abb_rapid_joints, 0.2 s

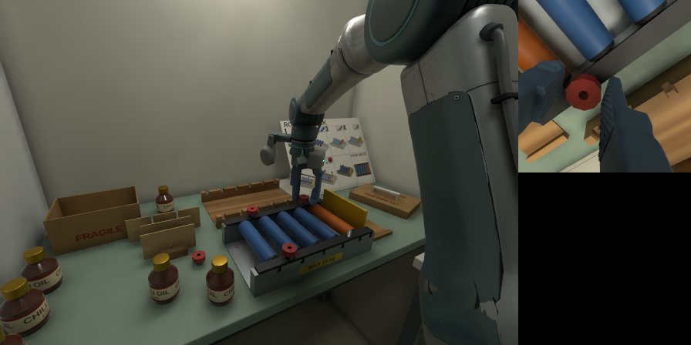R joints 20 22 94 0 63 36, 543 -192 74, 1 -1 -100, 83 56 0, 38. Torso joints 22. Base. Camera 60 212 377, 82 -46 -34, -48 -88 3
MoveAbsJ [20.5,22.5,94.2,-0.3,62.8,35.9], vmax, fine, tool0;
g_MoveTo 37.7;
Set_torso [22.2];
Set_base [0.0,0.0,0.0];

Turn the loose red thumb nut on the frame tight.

MoveAbsJ [20.3,21.4,95.8,0.0,62.3,6.4], vmax, fine, tool0;
Set_base [-0.1,0.0,0.0];
